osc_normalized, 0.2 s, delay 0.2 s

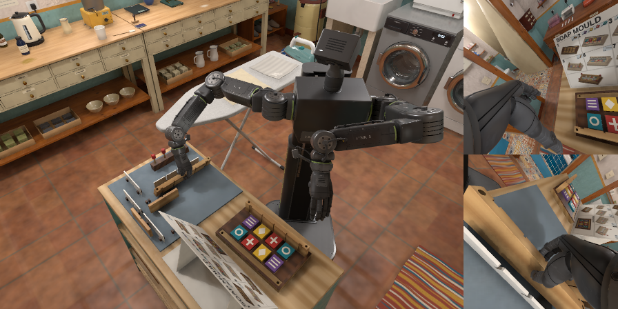R 164 -602 882, 2 -29 -96, 66 72 -21, 15, tips 13 27 104, 20 54 105, 6 55 105, -8 36 48, -18 35 43. L 489 -92 1141, 0 0 -100, -100 0 0, 81, tips 13 10 103, 18 -89 104, 3 -90 105, -11 -90 102, -24 -88 86. Base. Camera 1101 -272 1936, -71 -8 -70, -9 100 -2

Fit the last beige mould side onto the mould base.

[-0.003, 0.002, 0.030, 0.000, 0.000, 0.000, 1.00, 0.000, 0.000, 0.000, 0.000, 0.000, 0.000, 0.000, 0.000, 0.000, 0.000, 0.000, 0.000, 0.000, 0.000, 0.000, 0.000, 0.000, 0.000, 0.000, 0.000, 0.000, -1.00, 0.000, 0.000, 0.000, 0.000, 0.000, 0.000, 0.000, 0.000, 0.000, 0.000, 0.000, 0.000, 0.000, 0.000, 0.000, 0.000, 0.000, 0.000]
